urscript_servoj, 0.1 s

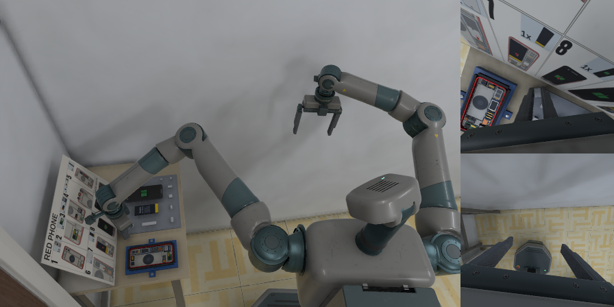R joints 107 10 -87 80 -75 98 -108, 618 23 289, 0 0 -100, 0 -100 0, 128. L joints 98 30 109 97 86 67 11, 277 754 17, 0 0 -100, 70 72 0, 18. Torso joints 643. Base. Camera -321 378 1225, 65 -2 -76, 2 -100 4
servoj([1.8624, 0.1794, -1.5206, 1.4026, -1.3047, 1.7156, -1.8914]) # right
rq_move(0) # right
servoj([1.7101, 0.5192, 1.8945, 1.6999, 1.5020, 1.1673, 0.1865]) # left
rq_move(219) # left
set_torso([0.643])
set_base([0.000, 0.000, 0.0000])

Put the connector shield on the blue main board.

servoj([1.8625, 0.1787, -1.5207, 1.4016, -1.3046, 1.7159, -1.8916]) # right
servoj([1.7025, 0.5153, 1.8943, 1.7031, 1.5080, 1.1718, 0.3849]) # left
